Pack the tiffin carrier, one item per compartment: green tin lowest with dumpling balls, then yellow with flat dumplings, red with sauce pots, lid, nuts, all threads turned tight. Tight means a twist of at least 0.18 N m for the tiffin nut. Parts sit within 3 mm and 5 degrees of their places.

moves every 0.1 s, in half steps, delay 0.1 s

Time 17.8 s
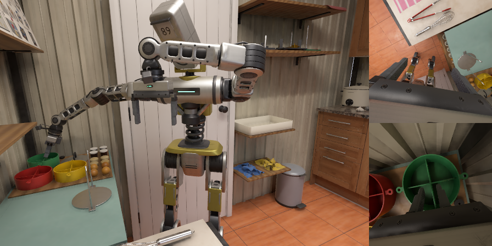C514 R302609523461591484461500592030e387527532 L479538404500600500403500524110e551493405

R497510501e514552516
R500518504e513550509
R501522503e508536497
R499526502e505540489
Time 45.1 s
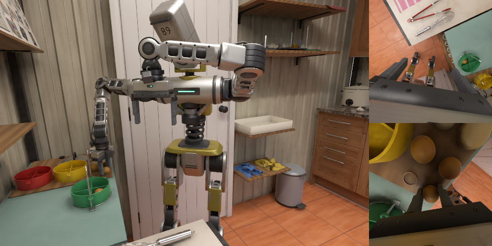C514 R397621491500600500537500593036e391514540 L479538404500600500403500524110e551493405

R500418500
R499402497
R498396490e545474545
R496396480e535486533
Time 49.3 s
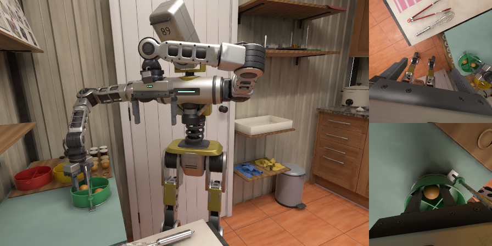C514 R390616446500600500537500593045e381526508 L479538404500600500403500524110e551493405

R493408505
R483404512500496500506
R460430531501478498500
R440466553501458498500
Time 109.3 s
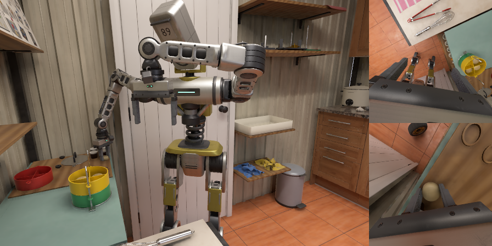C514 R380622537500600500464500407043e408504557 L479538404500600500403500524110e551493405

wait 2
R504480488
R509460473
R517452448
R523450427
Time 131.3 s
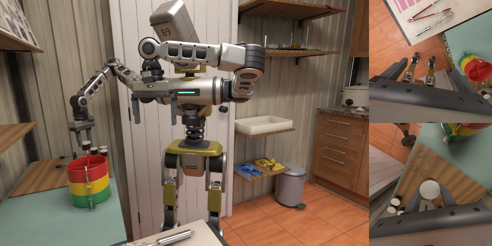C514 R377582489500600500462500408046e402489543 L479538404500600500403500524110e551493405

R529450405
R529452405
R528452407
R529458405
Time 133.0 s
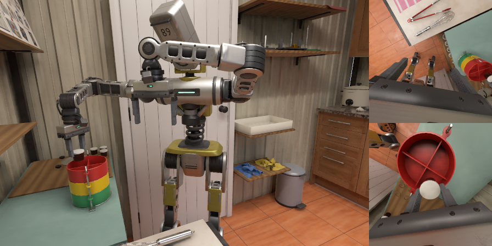C514 R390580447500600500462500407046e382515517 L479538404500600500403500524110e551493405

R500542500
R500540500
R500534500
R500524500
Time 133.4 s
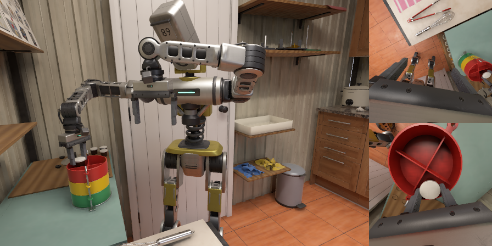C514 R390589447500600500462500407046e382517516 L479538404500600500403500524110e551493405

R500516500
R500508500
R500502500500500500504
hold
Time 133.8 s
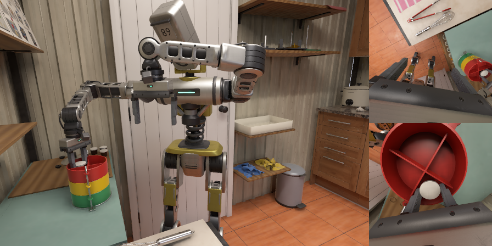C514 R390592447500600500462500407046e381518516 L479538404500600500403500524110e551493405

hold
R500500500
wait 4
R500478500
R499452502
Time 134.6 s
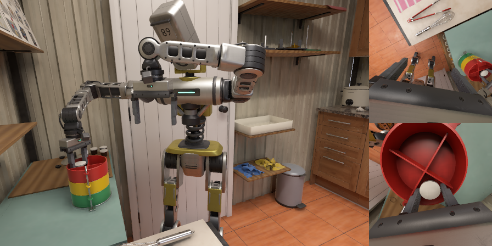C514 R390591447500600500462500407050e381518516 L479538404500600500403500524110e551493405

R498432508
R498428521500502500508
R493444550500518500500e525426548
R488472579500536500500e541410565
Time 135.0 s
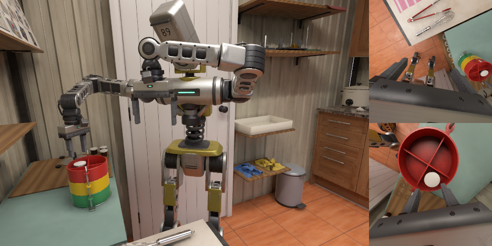C514 R389576452500600500457500410058e385506523 L479538403500600500403500524110e551493405

R485502593500544500500
R486524596501544498500
R486534596501542498500
R486538596500540500500
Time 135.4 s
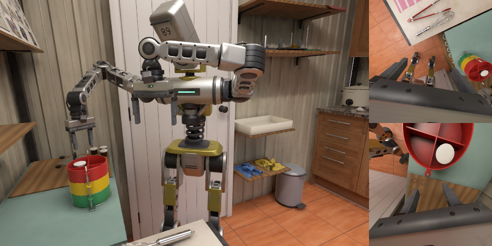C514 R386580473500600500430500428058e395490535 L479538404500600500403500524110e551493405

R486538596500540500500
R486538596500540500500
R484538595500540500500
R484538595500540500500
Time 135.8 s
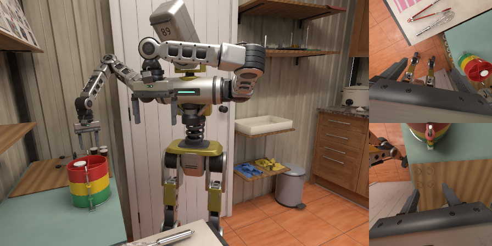C514 R383587491500600499414500449058e402484540 L479538404500600500403500524110e551493405

R486538596502538501500
R485536598502538501500
R486536596500540500500
R484538595500540500500
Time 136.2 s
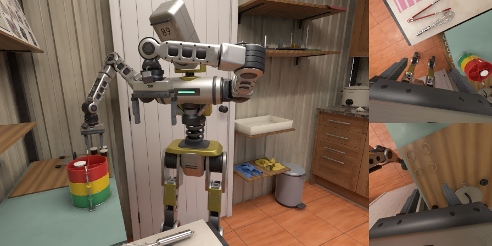C514 R379597514500600499402500481058e408483546 L479538404500600500403500524110e551493405

R484538595503540499500
R486538596503540499500
R486538596500540500500
R485538593500538500500
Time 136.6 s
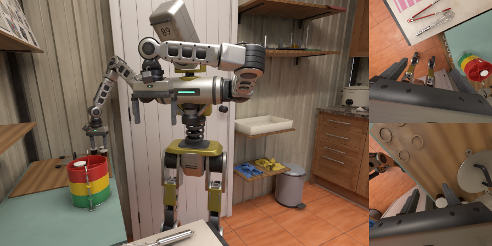C514 R376605535500600500401500511058e409488551 L479538403500600500403500524110e551493405

R485534589500536500500
R488530579502534501500
R492524561502526501500
R494516539500516500500
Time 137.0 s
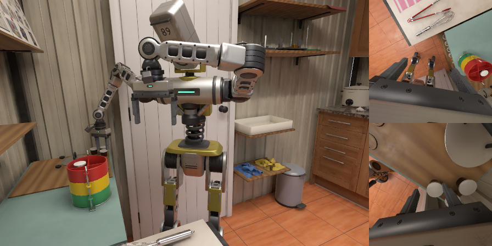C514 R373611551500600500406500533058e412495556 L479538404500600500403500524110e551493405

R497506519
hold
hold
R500500500
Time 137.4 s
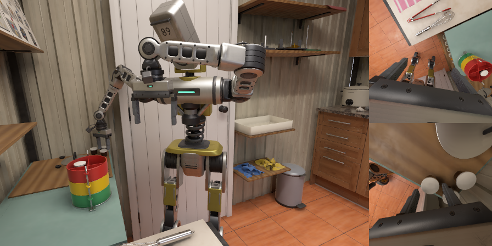C514 R373613554500600499407500538058e413498558 L479538403500600500403500524110e551493405

hold
hold
R498512499502502501500
R498522499
R500526500
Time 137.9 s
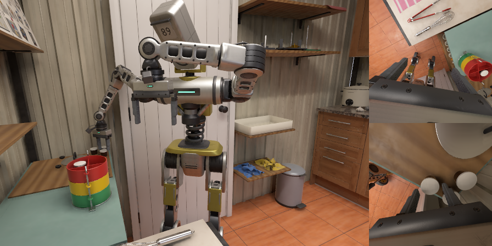C514 R373614554500600500408500538058e412498558 L479538404500600500403500524110e551493405

R500522500
R500512500
R500504500
hold
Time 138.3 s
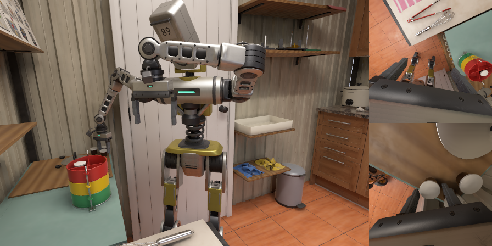C514 R373618554500600500408500538058e410501558 L479538404500600500403500524110e551493405

R500500500500500500486
hold
hold
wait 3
R504480488
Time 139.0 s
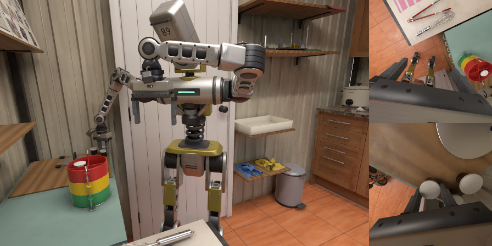C514 R372618554500600500408500538046e410501558 L479538404500600500403500524110e551493405

R509460473
R518448451
R523446431
R525446419
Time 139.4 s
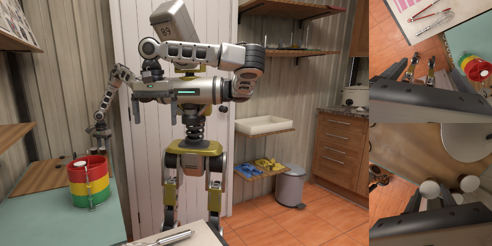C514 R375611548499600500408499538046e411494555 L479538404500600500403500524110e551493405

R528448413
R528450411
R528450413
R528450413
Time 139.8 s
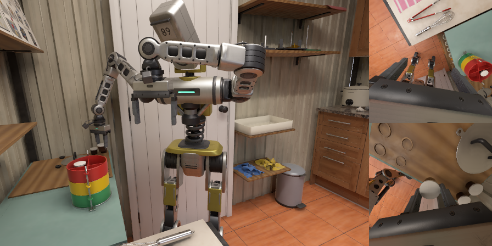C514 R381598528499600501408499538046e410477542 L479538404500600500403500524110e551493405

R528450413
R528450413
R528450413
R528450413498500499500
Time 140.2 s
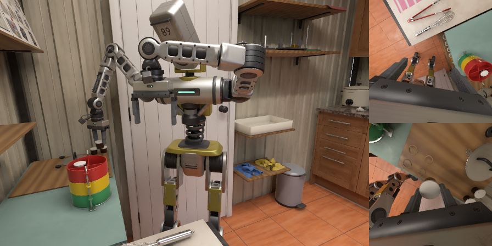C514 R387588511499600501408499538046e411470536 L479538404500600500403500524110e551493405

R528450411
R528454411e504496496
R529458410e488522516
R530464408e465544521
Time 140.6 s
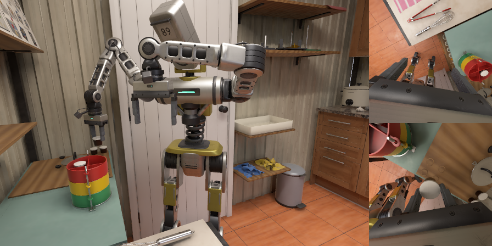C514 R393578492500600501408499538046e413466532 L479538403500600500403500524110e551493405

R529470405e444556506
R529480401e433552473
R529492401e430542443
R529508405
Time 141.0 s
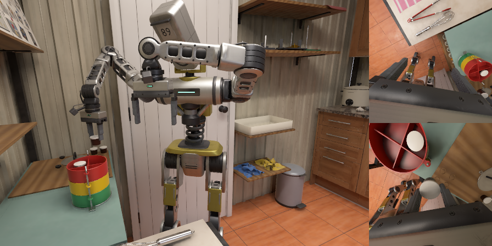C514 R400571472500600500408499538046e403476531 L479538404500600500403500524110e551493405

R527522415
R518532442
R510534471
R505522489
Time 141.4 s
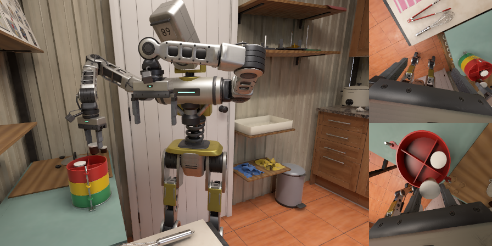C514 R406575455500600501408500539046e389487516 L479538403500600500403500524110e551493405

hold
hold
hold
hold
R498516499
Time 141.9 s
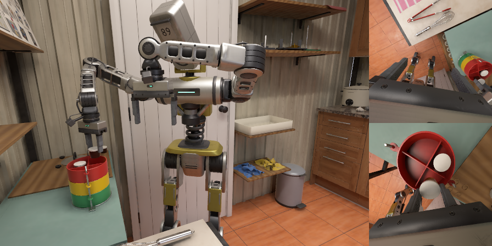C514 R406578453500600500408500538046e388489514 L479538404500600500403500524110e551493405

R498532499
R500540500
R500540500
R500538500
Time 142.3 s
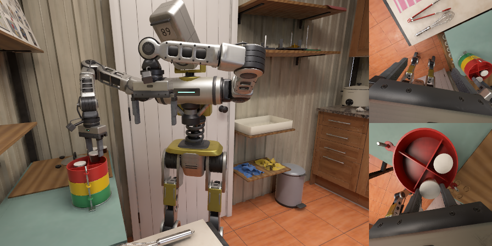C514 R406585453500600500408500538046e385495512 L479538404500600500403500524110e551493405

R501534498
R501526498
R500516500
R500508500
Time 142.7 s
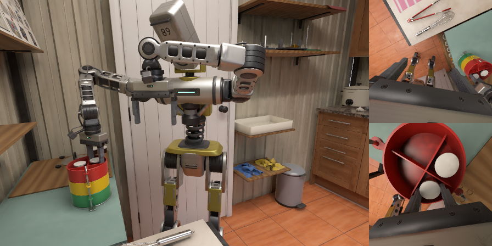C514 R406591453500600500408500538046e383500511 L479538404500600500403500524110e551493405

R500502500500498500504
hold
hold
hold
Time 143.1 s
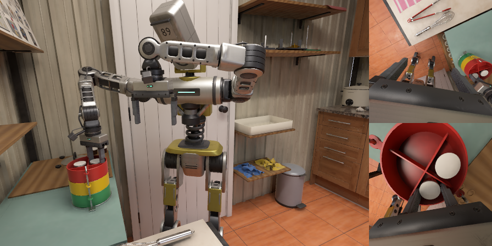C514 R406592453500600500407500538050e383501511 L479538404500600500403500524110e551493405

R500476500
R499452502
R496432507
R493426519500500500508
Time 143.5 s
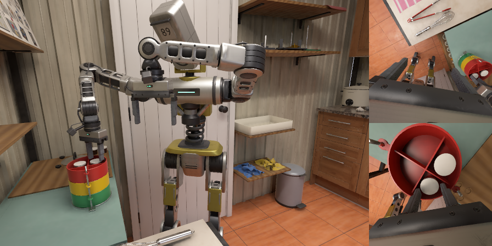C514 R406585453500600500407500538050e385496512 L479538403500600500403500524110e551493405

R477442547
R464468573
R457498586
R458522589
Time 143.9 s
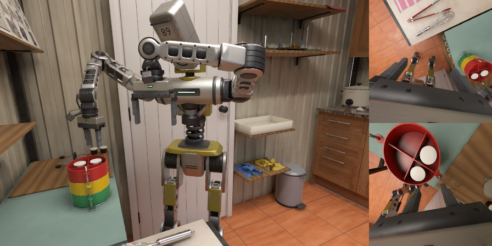C514 R400575465500600499407500538057e395481523 L479538404500600500403500524110e551493405

R457534590
R455534590
R455534590
R457536590
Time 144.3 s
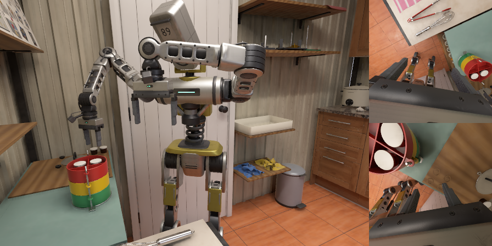C514 R391582484500600499407500538058e403476533 L479538404500600500403500524110e551493405

R457536590
R456534588
R456534588
R458534589
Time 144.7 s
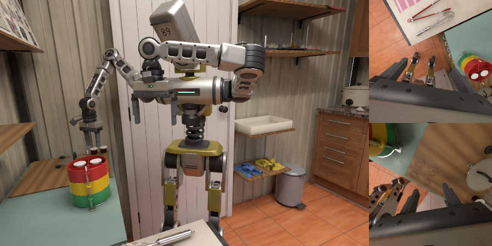C514 R380590506500600500407500538058e407478541 L479538404500600500403500524110e551493405

R458534589
R456534588
R456536588
R456536588
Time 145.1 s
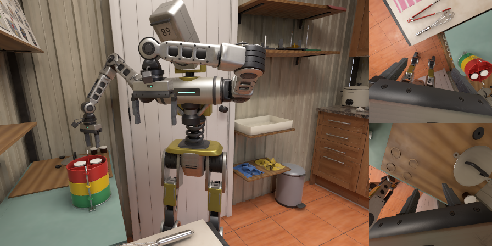C514 R370598525500600500407500538058e407486548 L479538404500600500403500524110e551493405

R457534590
R458534589
R456534588
R456534588
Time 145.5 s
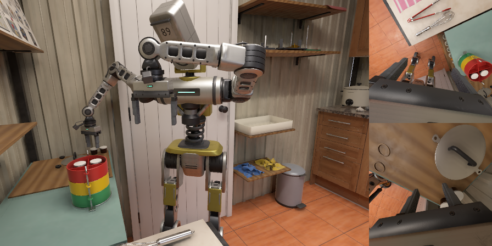C514 R362605542500600500407500538058e408494553 L479538404500600500403500524110e551493405

R459532582
R464528573
R473520554
R482514536
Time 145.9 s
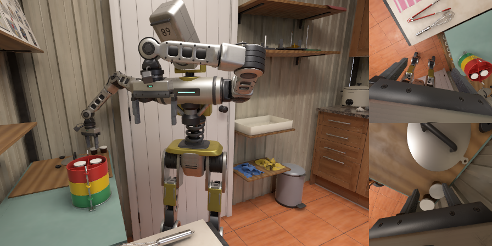C514 R353612559500600500407500538058e407507557 L479538404500600500403500524110e551493405

R491506518
hold
R500500500500502500500
hold
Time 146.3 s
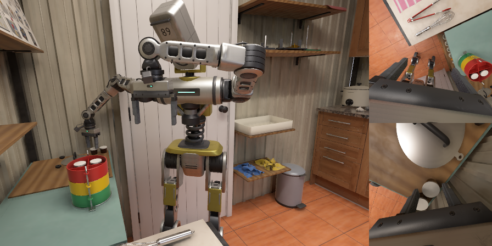C514 R352613562500600500408500538058e407511557 L479538404500600500403500524110e551493405

hold
R500512500
R500522500
R500524500
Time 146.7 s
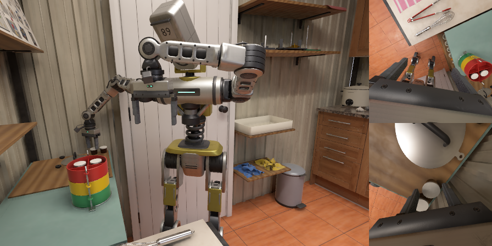C514 R352615562500600500408500538058e406512557 L479538404500600500403500524110e551493405

R500522500
R500512500
R500504500
hold
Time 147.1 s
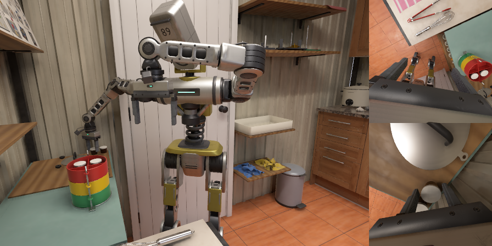C514 R352618562500600500408500538058e405515557 L479538404500600500403500524110e551493405

R500500500500500500486
hold
hold
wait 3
R504478487
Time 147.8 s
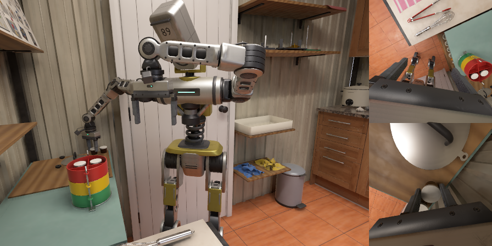C514 R352618562500600500408500538046e405516557 L479538404500600500403500524110e551493405

R510456471
R519442449e504430491
R525438427
R529438414
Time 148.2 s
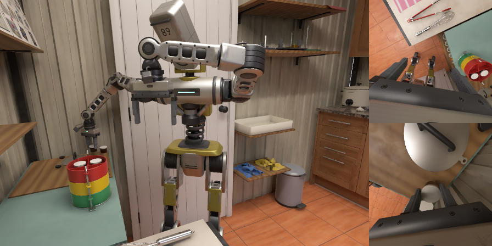C514 R354610556500600500408500538046e407506556 L479538404500600500403500524110e551493405

R528438411
R528440411
R528440411
R530440412
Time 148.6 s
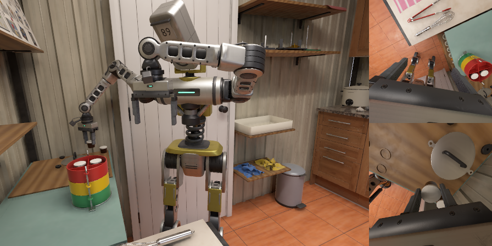C514 R360597537500600500408500538046e409490551 L479538404500600500403500524110e551493405

R530440412
R528442411
R529442410
R530448408
